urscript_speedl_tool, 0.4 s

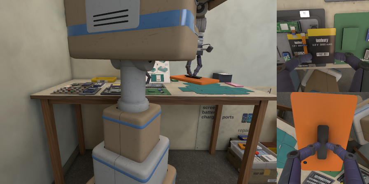R 289 91 741, 0 100 0, -87 0 -50, 10, tips 0 -13 144, 0 14 145. L 10 180 887, 0 100 1, 100 0 0, 47, tips 0 32 132, 0 -32 132. Base. Camera 1029, 0 25 97, 100 -1 0

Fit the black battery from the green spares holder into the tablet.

speedl(in_tool([-0.001, 0.000, 0.000, 0.00, 0.00, 0.00]), a=5) # right
rq_move(255) # right
set_thumb([0.000, 0.000, 0.000]) # right
set_index([0.000, 0.000, 0.000]) # right
speedl(in_tool([-0.017, -0.229, 0.002, 0.00, 0.00, 0.00]), a=5) # left
rq_move(189) # left
set_thumb([0.000, 0.000, 0.000]) # left
set_index([0.000, 0.000, 0.000]) # left
set_base([0.000, 0.000, 0.000])
